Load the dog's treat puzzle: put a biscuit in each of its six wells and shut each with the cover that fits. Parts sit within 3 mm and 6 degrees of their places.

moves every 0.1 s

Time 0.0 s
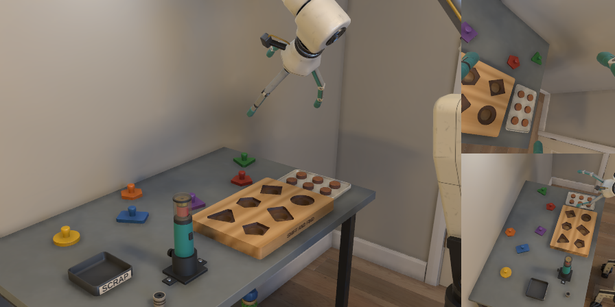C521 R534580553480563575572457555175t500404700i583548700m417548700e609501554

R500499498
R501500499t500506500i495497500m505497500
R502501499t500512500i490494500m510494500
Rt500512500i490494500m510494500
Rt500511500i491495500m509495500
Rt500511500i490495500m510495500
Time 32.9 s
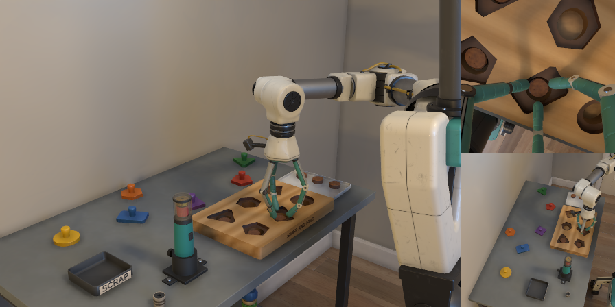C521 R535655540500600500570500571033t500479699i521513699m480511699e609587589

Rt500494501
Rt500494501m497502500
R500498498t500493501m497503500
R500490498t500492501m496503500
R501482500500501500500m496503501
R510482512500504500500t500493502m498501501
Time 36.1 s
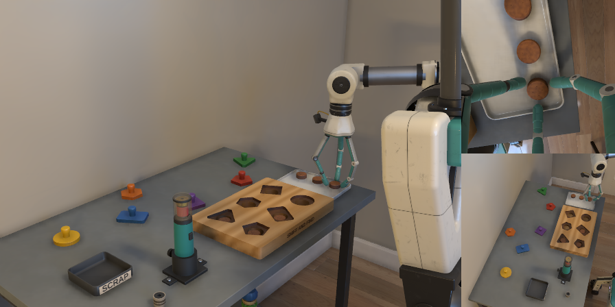C521 R580659595500600500599500517039t500474700i522513699m477513699e666577576

R500501499
hold
hold
hold
Rt500506499i496498500m504498500
hold
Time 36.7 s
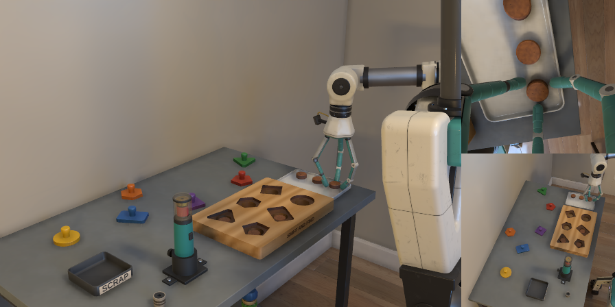C521 R580660595500600500599500517037t500475700i521512699m478513699e666577576

Rt500505500i496498500m504498500
Rt500504500i496498500m504498500
Rt500504500i496498500m504498500
Rt500500501i500500501m504498500
Rt500503499i496497498m504497498
Rt500508497i490494496m509494496
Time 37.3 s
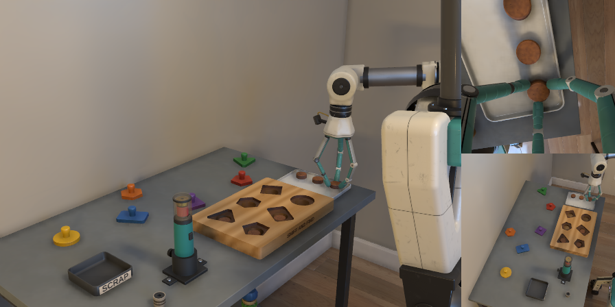C521 R580660595500600500599500517026t500481700i517510699m483510699e666577576

Rt500512496i485492494m513492495
hold
R500492498t500510497i487492496
R499481498m513493496
R490470493500499500500
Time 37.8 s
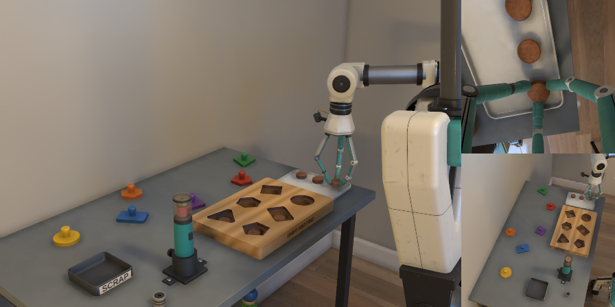C521 R580657595500600500599500517025t500483699i516510699m483510699e667577576

R476466484
R461472475500498500500e470503517
R451481469500497500500
R446490466500497500500
R445495465500497500500
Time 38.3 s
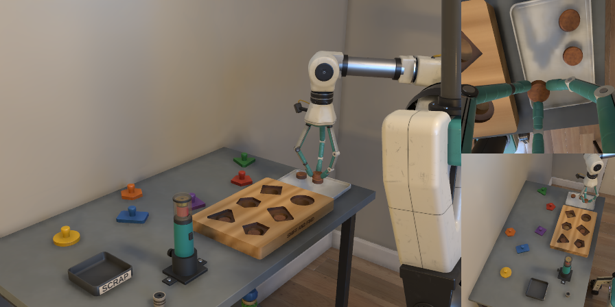C521 R562648584500600500598500520024t500483699i516510699m483510699e654578583

R444498465500497500500
R444498465500496500500
R444499464e441506513
R444499465500497501500
R445499465500497501500
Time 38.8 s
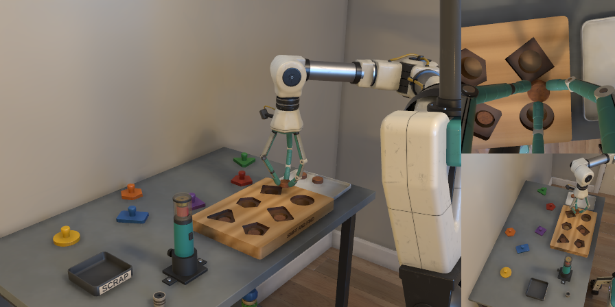C521 R538648570500600500597500524024t500483699i516510699m483510699e628582589

R446498466500497501500
R449499467500497500500
R455500471
R464502477500498501500
R476506484
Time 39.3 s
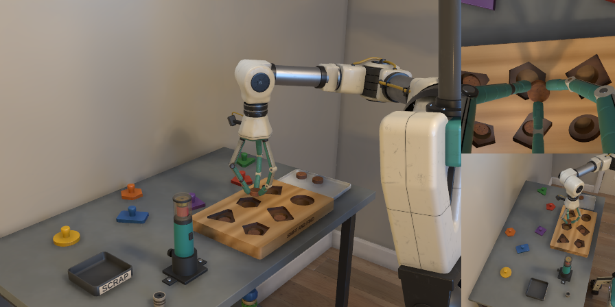C521 R519648558500600500596500528024t500483699i516510699m483510699e603584589

R486507490500499501500
hold
hold
R500499498
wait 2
R499503498
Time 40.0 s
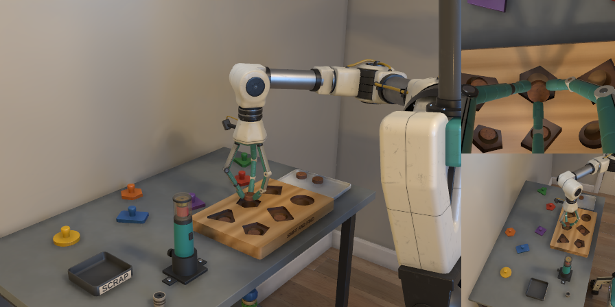C521 R516650557500600500596500529024t500483699i516510699m483510699e600585588

R498507498
R498510498
R499510499
R500508499
R500506499
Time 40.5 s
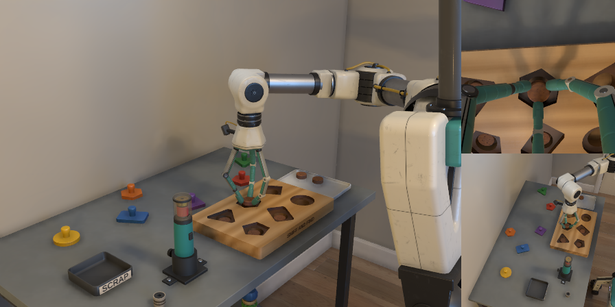C521 R516654557500600500596500529024t500483699i516510699m483510699e599587588

hold
hold
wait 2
Rt500505499i493496498m507496498
Rt500499500i500500501m500500501
Ri501500500m499500500
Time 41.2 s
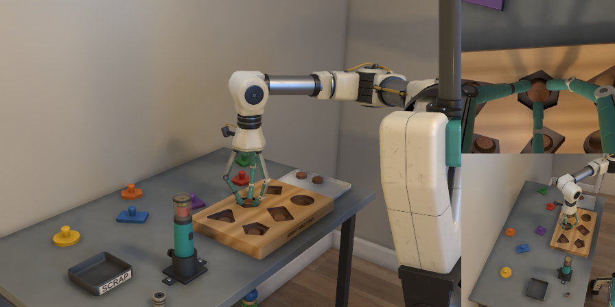C521 R516655557500600500596500529026t500482699i517510700m482510699e599587588

Rt500498500i501501500m499501500
Rt500498500i502501499m499501499
Rt500498500m498501500
Rt500495500i504502500m496502500
Rm497501500
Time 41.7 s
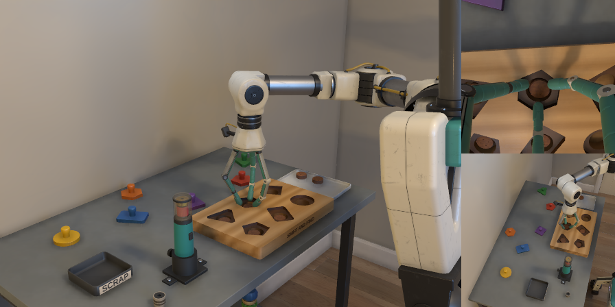C521 R516655557500600500596500529033t500478699i519511699m479512699e599587588

hold
Rt500498500i504502500
R500494499
R500485499t500498501i504502501
R507480507500499500500i504502501
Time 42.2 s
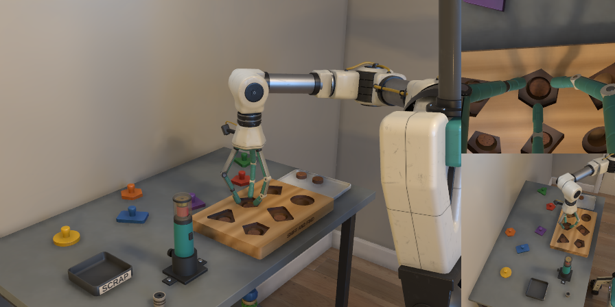C521 R516653557500600500596500529040t500474700i523514699m478512699e599586588

R518483522500497500500i500500501
R531490538500495500500i499499500e541491505
R539496549500493500500e551492504
R542498554500492500500
R543499555501491500500
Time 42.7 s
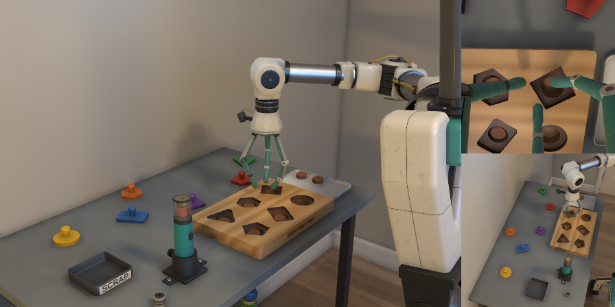C521 R529649574500600499593501537040t500474700i523513700m478512699e615583590

R544499556501491500500
R544498556501491500500
R544498556500491499500
R543498555500491499500
R541499553501492499500
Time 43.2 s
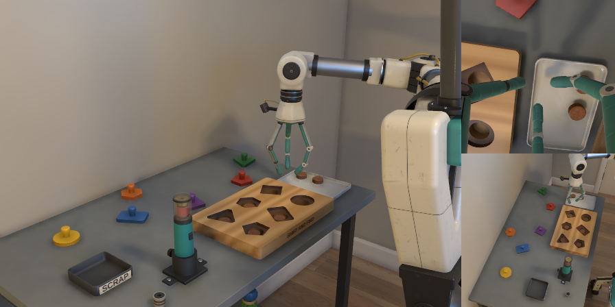C521 R547650599500600499587500549040t500474700i523513700m478512699e635581588

R537499548501493500500
R530501538501495500500
R521505526
R512506514501498500500
hold
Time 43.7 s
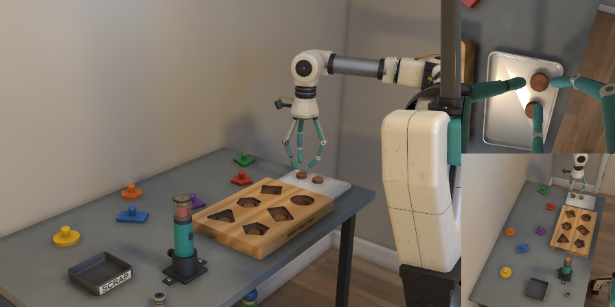C521 R558651612500600500584500554040t500474700i523513700m478512699e643580586

R502501501
hold
hold
hold
R500507498
R500516498
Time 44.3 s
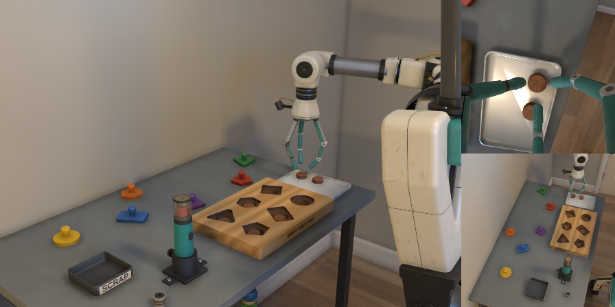C521 R558653612500600500584500554040t500474700i523513700m478512699e644581586

R500522498
R499520499
R500512499
R500505499
hold
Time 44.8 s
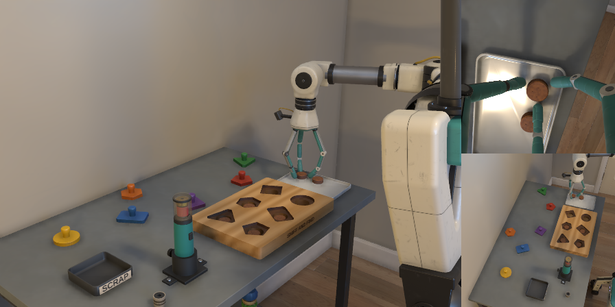C521 R558660612500600500584500554040t500474700i523513700m478512699e644583586

hold
Rt500504500i497499500m502499501
Rt500506500i495497500m504498501
Rt500506500m504498500
Rt500506500i495497500m506497500
Rt500506500i495497500m505497500
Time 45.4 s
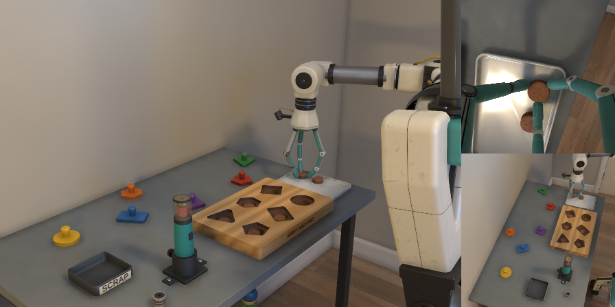C521 R558660612500600500584500554028t500481700i518510700m482510700e644583586

Rt500502499i499499499m501499499
Rt500505497i494496497m506496497
Rt500509496i488493495m512493495
R500497498t500512497i485492495m515491495
R500486497t500511497
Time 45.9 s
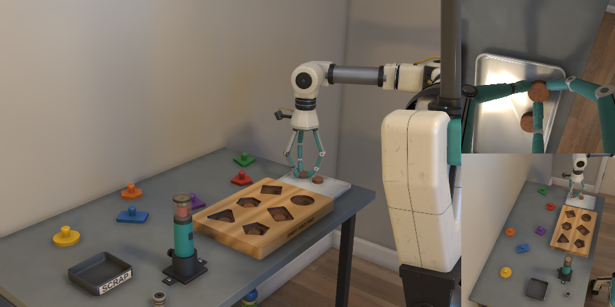C521 R558660612500600500584500554025t500483699i517510699m483510699e644583586

R499475493500501500500e502492500
R497467479500502500500
R496468461500503500500
R494476445500504499500
R493485437499504499500
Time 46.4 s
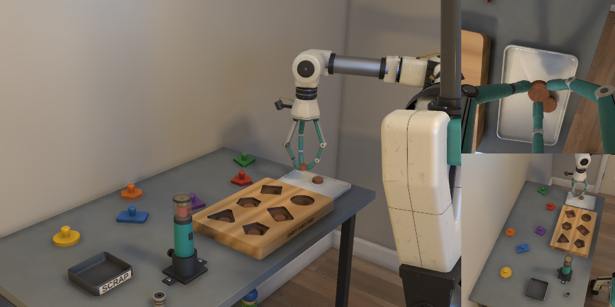C521 R557649602500600501586500552024t500483699i516510699m483510699e645579586

R492493434499504500500
R492497433499505500500
R493499433499505500500
R493499434499504500500
R493500441499504500500e486501504
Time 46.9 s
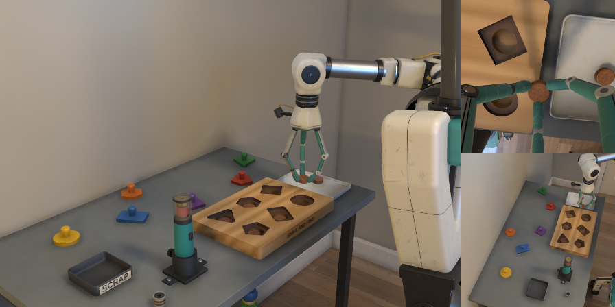C521 R553648575500600500589500546024t500483699i516510699m483510699e642580587

R494501449
R496504463
R498507475499501499500m515492494
R499506486
hold
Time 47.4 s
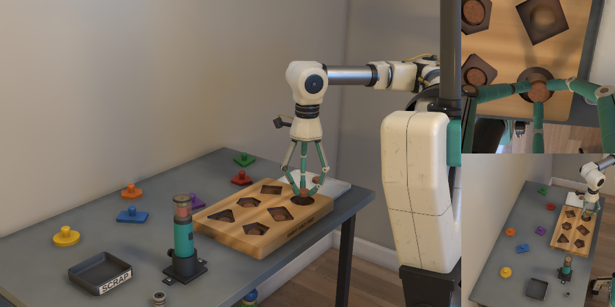C521 R552650560500600500590500543024t500483699i517510699m483510699e636581588

hold
hold
R499503499
R498507498
R498510498
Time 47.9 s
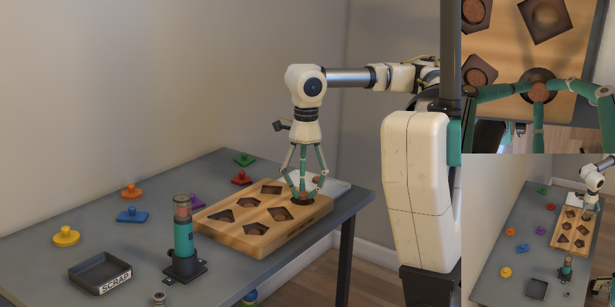C521 R551652560501600499590500543024t500483699i517510699m483510699e635582588

R499510498
R500508499
R500506499
hold
hold
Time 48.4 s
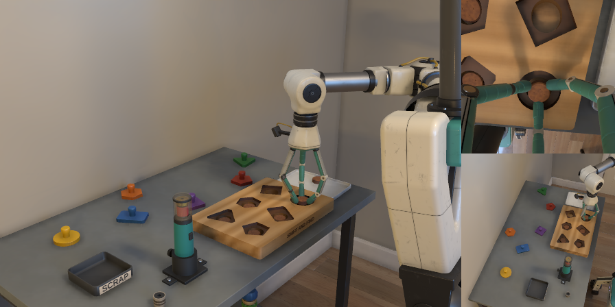C521 R551655560501600499590500543024t500483699i517510699m483510699e635583588

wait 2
Rt500505499i493496498m507496498
Rt500499500i500500501m500500501
Ri501500500m499500500
Rt500498500i501501500m499501500
Rt500498500i501501499m499501499
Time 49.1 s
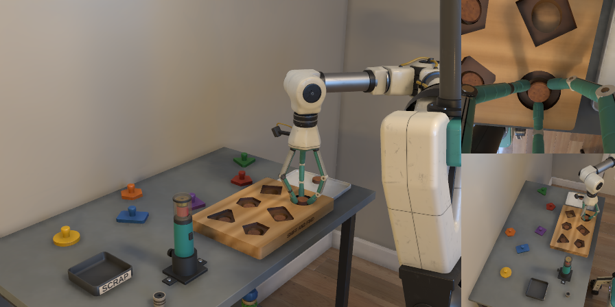C521 R551655560501600499590500543029t500481699i519511700m481511700e635583588

Rt500498500i502501500m498501500
Rt500495500i504502500m496502500
Rt500495500m497501500
Ri502501500
hold
R500494499t500498500
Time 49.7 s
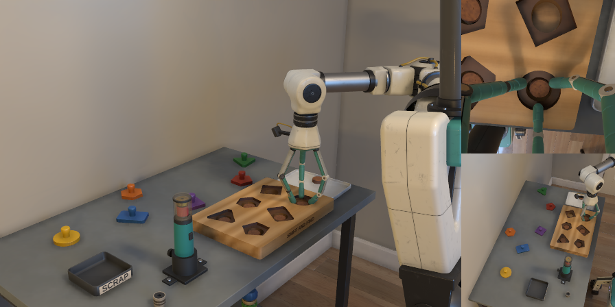C521 R551655560501600499590500543037t500475699i521512699m478513699e635583588

R500485498i502501500
R503480507501502501500
R509483521501504501500
R516490537500506500500i499500500
R521496549500507500500t500501500i499500500
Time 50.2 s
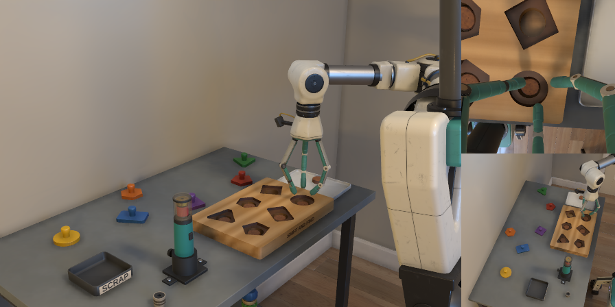C521 R553650566500600500592500540040t500473699i523513699m478513699e640581587

R523498554500509500500
R524498556501509500500
R524498556501510500500
R523498555501509500500
R521499550501509500500
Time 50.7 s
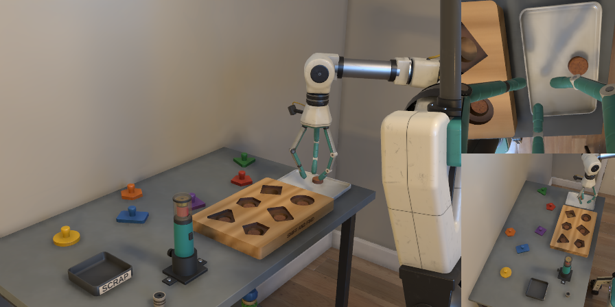C521 R563649589500600500596500527038t500474699i522513699m478513699e652579583

R518499543501507500500
R514502533501505500500
R510505522501503500500
R506506512501502500500
R503504505
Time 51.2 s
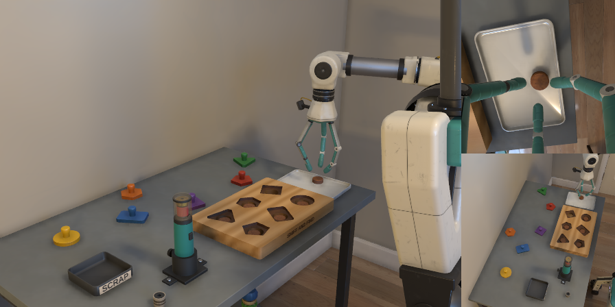C521 R569651603500600500598500520038t500474699i522513699m478513699e656579582

hold
hold
hold
R500507498
R499516499
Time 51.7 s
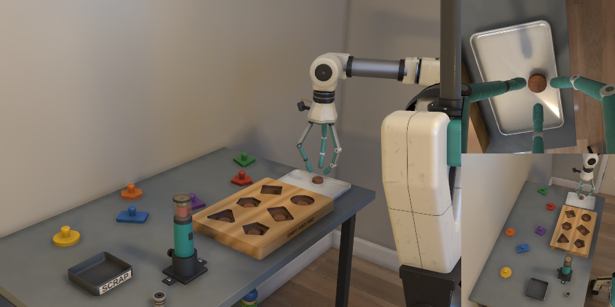C521 R569653604500600500598500520038t500474699i522513699m478513699e656579582

R499521499
R499520499
R500513498500500500500
hold
hold
